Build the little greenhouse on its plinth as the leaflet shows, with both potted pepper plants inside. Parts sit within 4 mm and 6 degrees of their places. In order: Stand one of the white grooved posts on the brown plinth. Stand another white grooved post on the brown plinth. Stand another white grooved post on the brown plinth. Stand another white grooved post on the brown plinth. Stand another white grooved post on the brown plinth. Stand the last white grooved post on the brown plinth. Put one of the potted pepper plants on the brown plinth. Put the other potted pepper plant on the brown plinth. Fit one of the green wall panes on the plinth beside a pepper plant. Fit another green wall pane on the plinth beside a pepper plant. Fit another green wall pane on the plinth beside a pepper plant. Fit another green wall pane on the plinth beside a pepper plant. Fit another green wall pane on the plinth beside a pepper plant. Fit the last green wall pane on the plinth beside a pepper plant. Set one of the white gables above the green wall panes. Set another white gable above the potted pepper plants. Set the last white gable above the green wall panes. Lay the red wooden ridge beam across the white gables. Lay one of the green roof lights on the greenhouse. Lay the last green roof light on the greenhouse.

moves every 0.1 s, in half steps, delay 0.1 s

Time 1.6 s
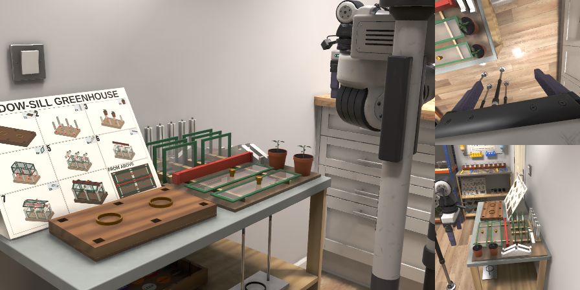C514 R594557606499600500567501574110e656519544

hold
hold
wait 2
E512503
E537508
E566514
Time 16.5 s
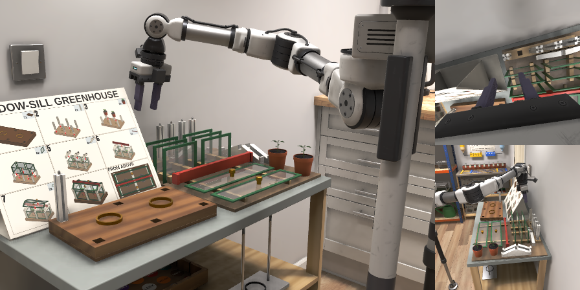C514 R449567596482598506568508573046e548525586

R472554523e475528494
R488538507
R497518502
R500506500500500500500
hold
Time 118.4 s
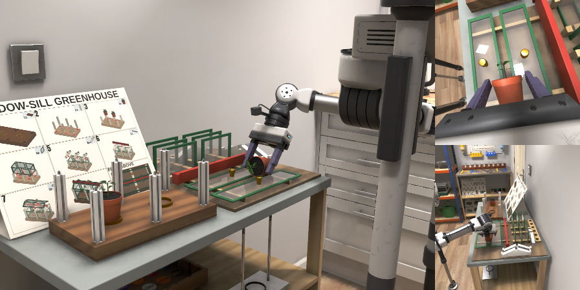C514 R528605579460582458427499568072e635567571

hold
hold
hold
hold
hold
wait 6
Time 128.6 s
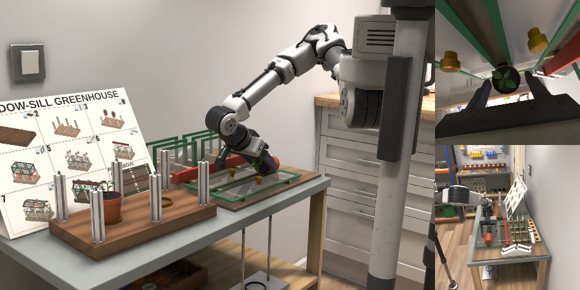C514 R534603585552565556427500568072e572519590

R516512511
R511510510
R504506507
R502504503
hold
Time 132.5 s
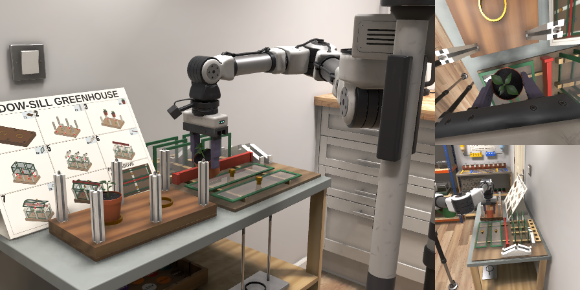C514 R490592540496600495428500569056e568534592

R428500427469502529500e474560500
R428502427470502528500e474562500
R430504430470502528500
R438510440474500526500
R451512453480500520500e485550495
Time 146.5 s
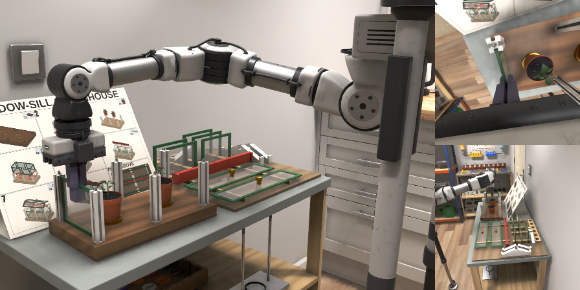C514 R432592482501600499570500571003e500528542

hold
hold
R500500500
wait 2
R500482500
R501462502
R499440506
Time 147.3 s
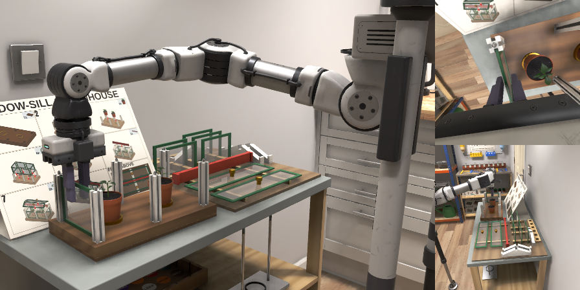C514 R432590482501600499570500571018e500528542

R497434511500496500500e509466499
R497442533500486500500e515470512
R500460559500476500500e521478529
R506478584502468499500
R514486593500462500500
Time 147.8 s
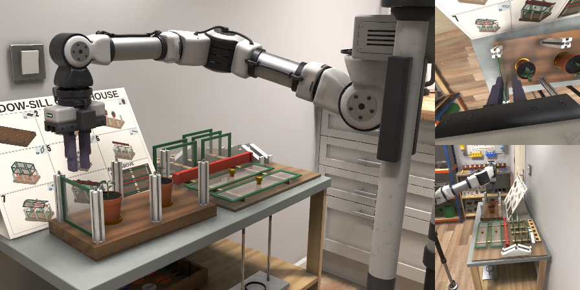C514 R432577490500600499562500579018e503522544

R521494598500460500500
R525498600500460500500
R529500598502460499500e548500562
R530502597502460499500e551500558
R532504596502460499500e551502555
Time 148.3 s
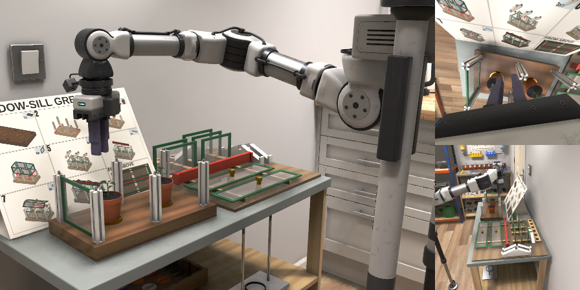C514 R438576514500600500531500595018e513522560

R534506595500460500500e554510556
R534506595500460500500e557510554
R536508595500460500500e557512549
R536508595502460499500e557512545
R538508594502460499500e557512542
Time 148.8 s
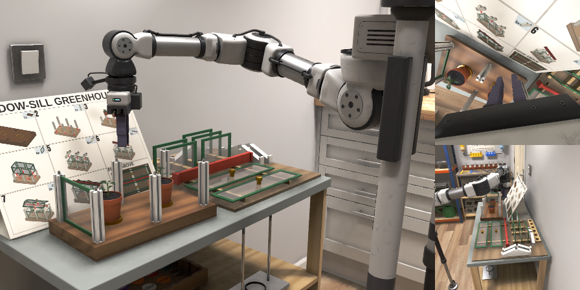C514 R447578541500600500493500600018e530525576

R537508593500460500500e555514539
R538508594499460498500e555512534
R538510594499460498500e555514531
R538510594502460499500e556514529
R540512593500460500500e554512525
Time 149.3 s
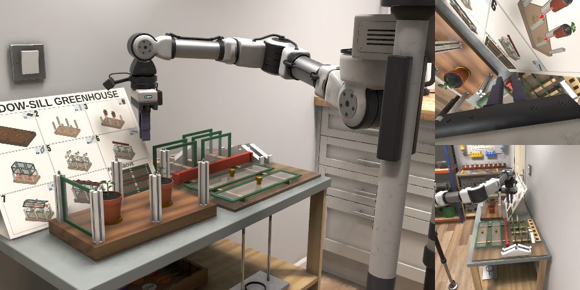C514 R457580564500600499460500591018e544528585

R540510593500460500500
R539514591500460500500
R538516587500460500500
R532518574500466500500
R526518559502474499500e527508509
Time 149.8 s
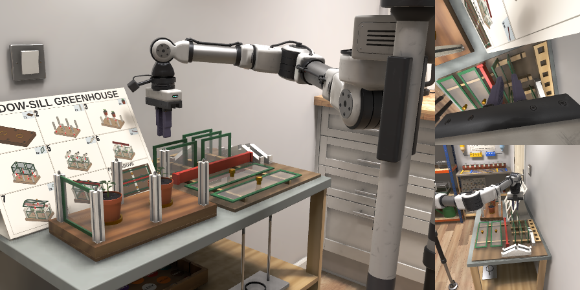C514 R466583586499600499432500573018e556533590

R515514535502486499500
R508508516500494500500
R502504503500498500500
hold
hold
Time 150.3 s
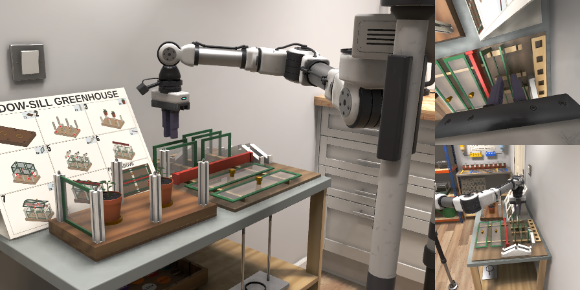C514 R468585591500600499427500568018e558534590

R500500500
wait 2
R500518500
R500538500501500502500
R500556500
R500556500e499526503
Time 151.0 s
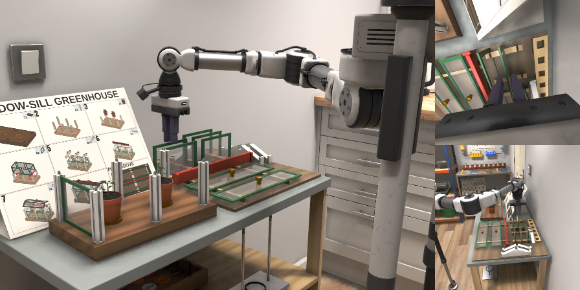C514 R468590591499600500427500568018e558536591

R499540498e498516501
R499522498e500504500
Re500500500
hold
hold
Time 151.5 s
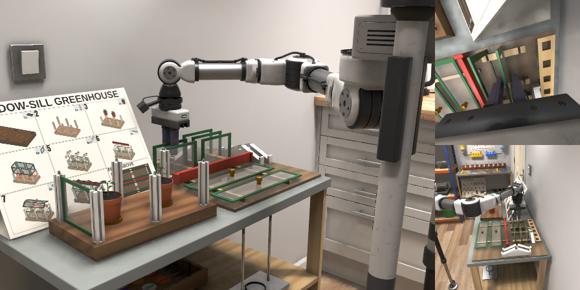C514 R468597590499600500427499568018e559539591

R501500502500500500482
hold
R500500500
hold
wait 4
R500484500
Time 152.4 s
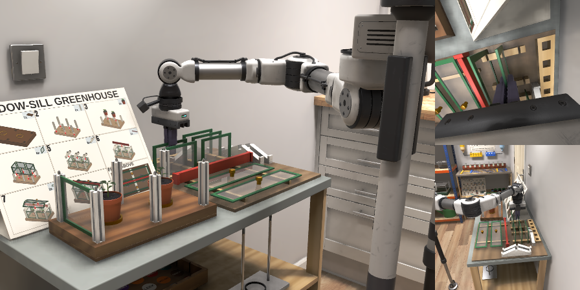C514 R468597590499600500427499568003e559539591

R500464500
R500444500
R500434500
R501420494e501458494
R503408482e497450492
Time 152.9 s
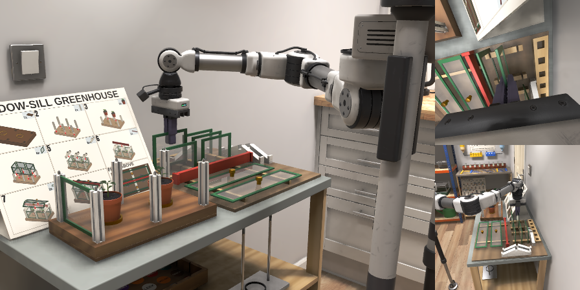C514 R468586590499600500427499568003e559533590

R501402464e494448490
R498408444e487452487
R487420428e478456483
R478436412e466460479
R469452402499502498500e455470477
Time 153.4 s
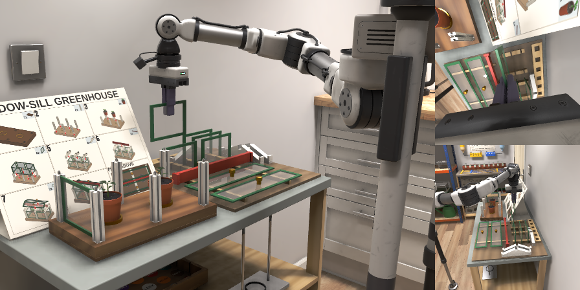C514 R467566580499600500427499568003e557523588

R462466399e445476473
R457478397e439484470
R452488398e437486467
R449496397e432490463
R449500397498502501500e432492460
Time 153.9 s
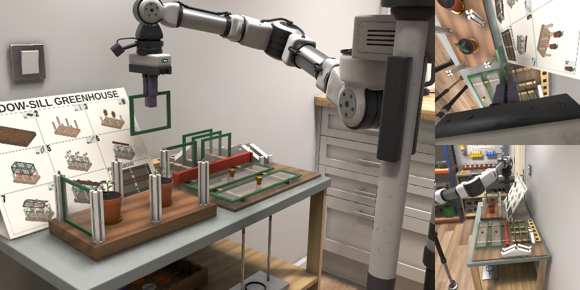C514 R458558555500600500427500569003e543517581

R448502398e432496455
R448502398e429500450
R446504399e427500444
R446508399e428500439
R445510402500502500500e431498432
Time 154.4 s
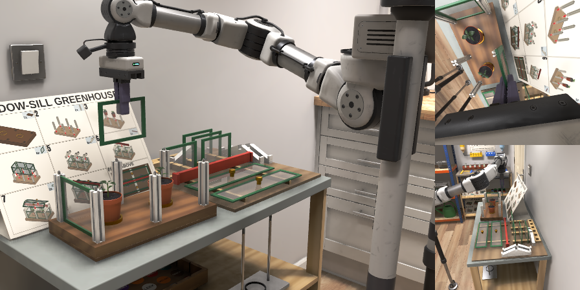C514 R445558530500600499428501569003e525516569

R446512406
R455514422
R467518440
R481514467
R490506485
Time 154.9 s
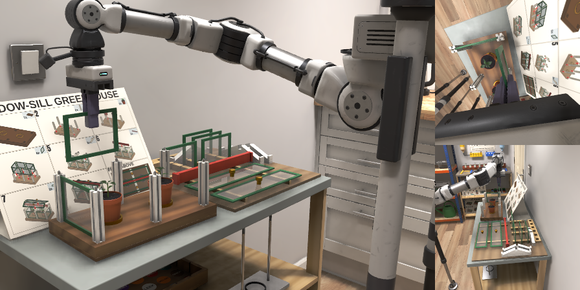C514 R433561509501600499429501570003e510518554

hold
R500500500
hold
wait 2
R500512500
R500524500
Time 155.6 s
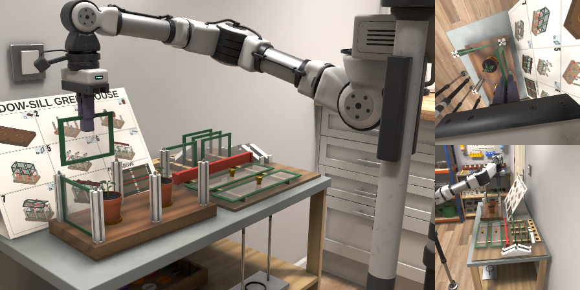C514 R432562507500600499429501570003e509519552

R501528502e503508508
R500524500e503504505
hold
R502506499
hold
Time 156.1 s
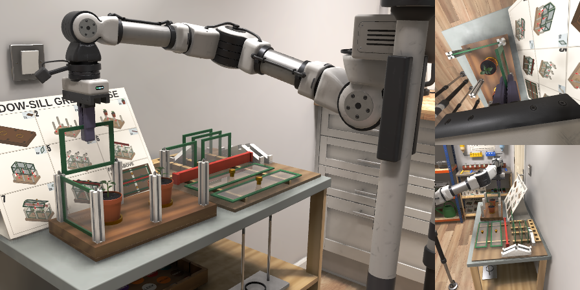C514 R432568507500600499429501570003e509520553

hold
hold
R498514501
R498532501
R500556500
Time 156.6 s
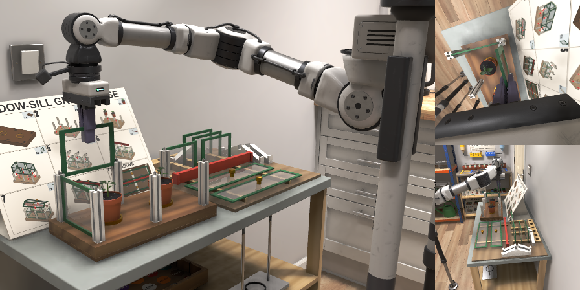C514 R432570507500600499429501570003e509522554

R500570500
R500576500e499532510
R500570500
R500556500
R500542500
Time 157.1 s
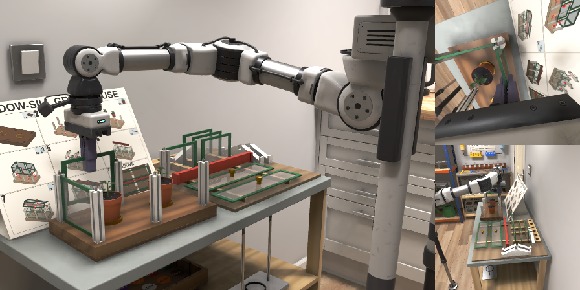C514 R432586507500600499429501570003e508528556

R500528500
R500518500
R500510500
hold
hold
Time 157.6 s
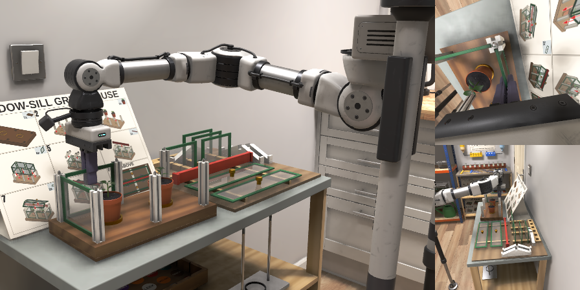C514 R432592507500600499429501570003e508532556

R500500500501500502515
hold
R500500500500500500500
hold
hold
hold
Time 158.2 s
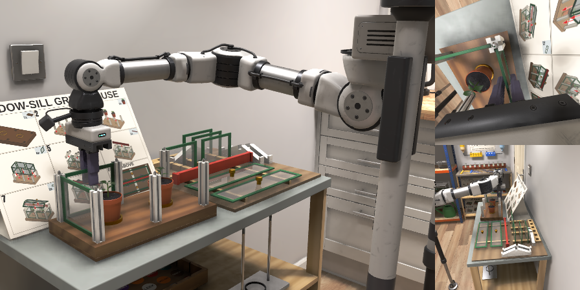C514 R432592507500600499429500570018e508532556

hold
hold
R500482500
R501460502e503474498
R503438505
R507432512
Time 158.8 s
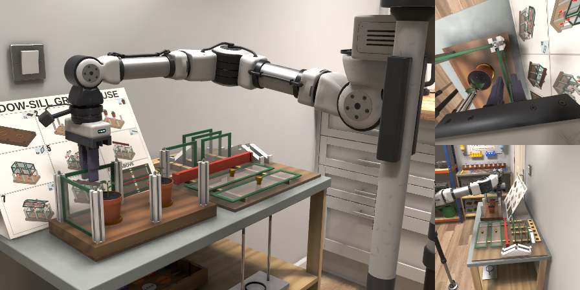C514 R432587507500600499429500570018e508528556

R520444535
R535462563e543480546
R548482588e562484565
R555494598e573492570
R558504603500498500500e577500570
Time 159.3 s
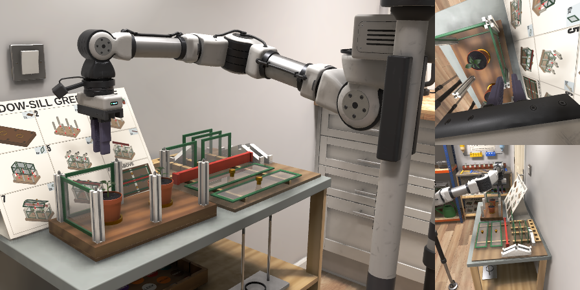C514 R438576518500600499429500570018e516524564

R558510603e578506564
R558512603e579508559
R558516603e578510553
R558516603e579510547
R559518602499498498500e579514543
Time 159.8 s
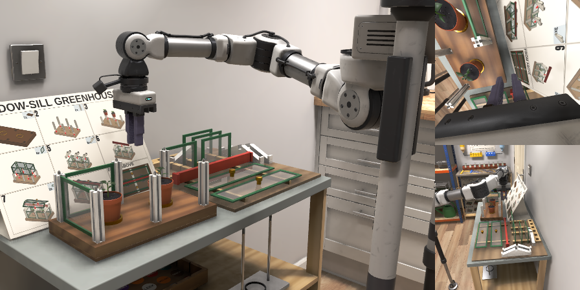C514 R454579546499600499428500569018e540526582

R558518603e577514536
R558518603502498499500e577514532
R558518603e575510526
R556516597e570512522
R548514583e557512516
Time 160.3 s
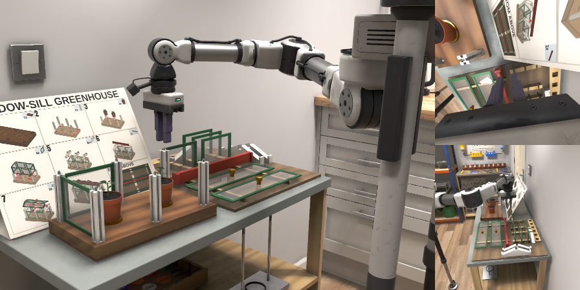C514 R469583572499600500427500568018e559529590

R537510566e544506510
R523508540500498500500
R510502520
hold
R501500502
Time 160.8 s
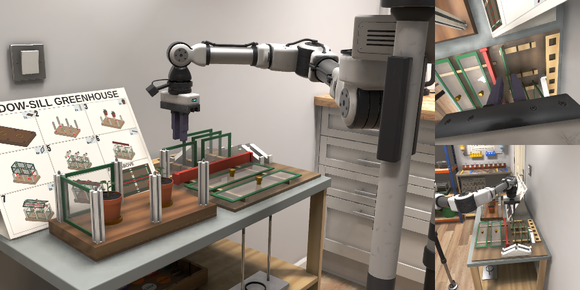C514 R475585584499600499426500568018e566530591

hold
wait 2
R500512500
R500526500499502498500
R500542500
R500548500
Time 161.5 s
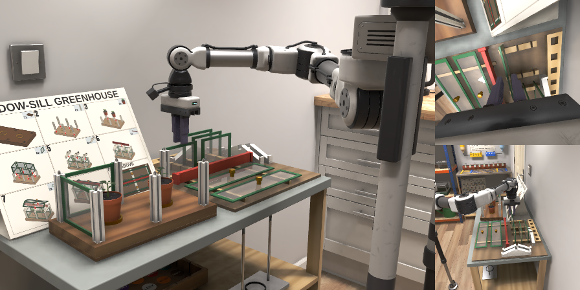C514 R476589584500600499427501568018e566532592

R500546500502500499500
R500536500
R500520500e500502500
R502510499
hold
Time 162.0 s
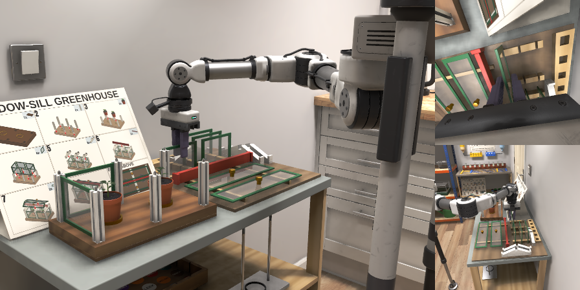C514 R476597584500600500427501568018e565536592

hold
R498500501500500500482
hold
R500500500
hold
hold
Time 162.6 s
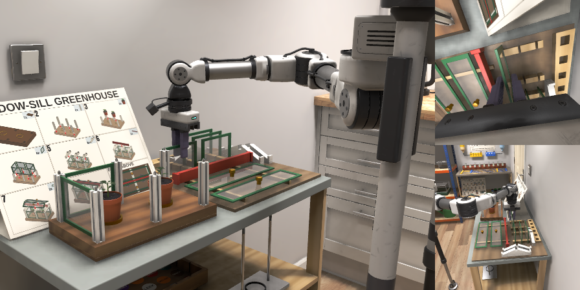C514 R476598584500600500427501568018e565536592

hold
hold
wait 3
R500480500
R500460500
R499442498
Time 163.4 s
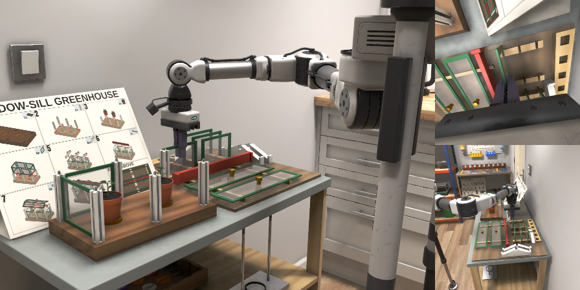C514 R476597584500600500427501568003e565536592

R500434496e500466496
R494418487e493458493
R490406476e485450488
R481406451e473452484
R473414427e464452480
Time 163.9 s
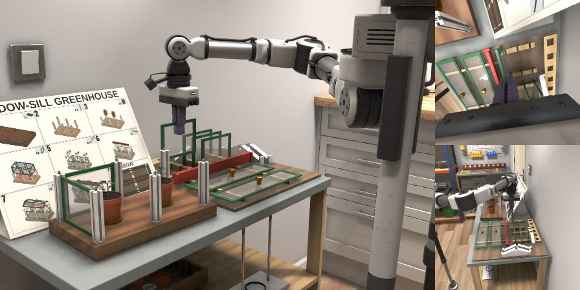C514 R475578581500600500427500568003e564527591

R467432407e453458478
R466448396e450468477
R467464388498502501500e446474475
R468474385e444476471
R470480384e440478469
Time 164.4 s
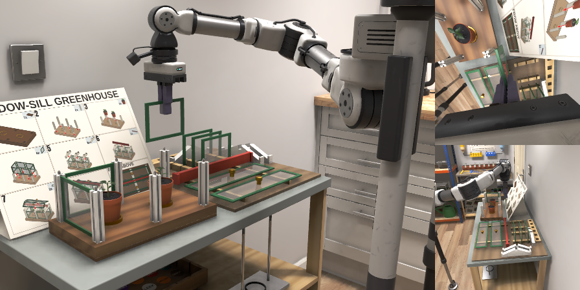C514 R467562556500600500428500569003e550516583

R473486382e438482466
R475492381e436484462
R476498380e437486460
R481500380500502500500e436486455
R483500379e437488452
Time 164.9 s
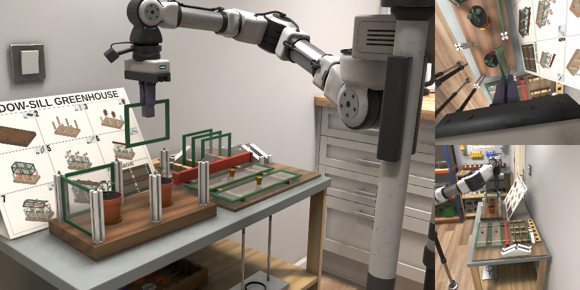C514 R461559530500600500428501569003e537512576

R485500379e435490446
R488502380e432508448
R493504379e431522447
R495506383498502501500e436518443
R495512399e450506447
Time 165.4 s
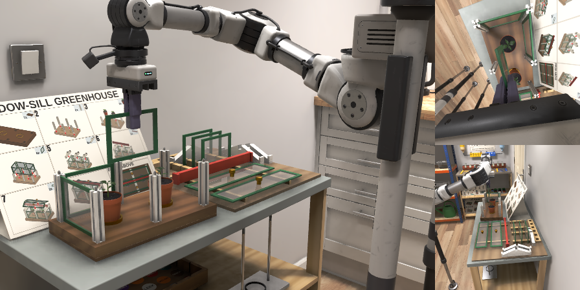C514 R457560499501600500428500570003e520512563

R498514421
R499512453
R501508478
hold
hold
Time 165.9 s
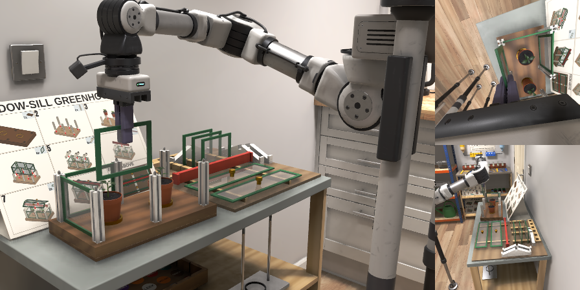C514 R457562482500600500429500570003e512514554

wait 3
R501512502
R501524502502500499500
R501528502
R500522500
R500512500
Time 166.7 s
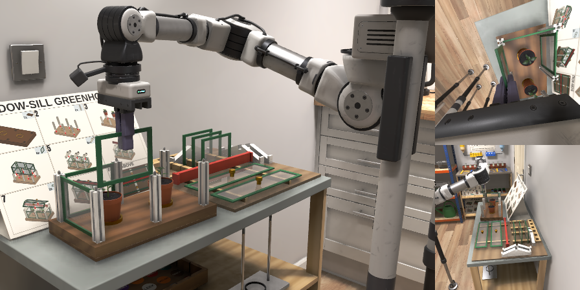C514 R457566483501600500429500570003e511515554

hold
hold
R500516500
R500534500e498512504
R500556500e496520505
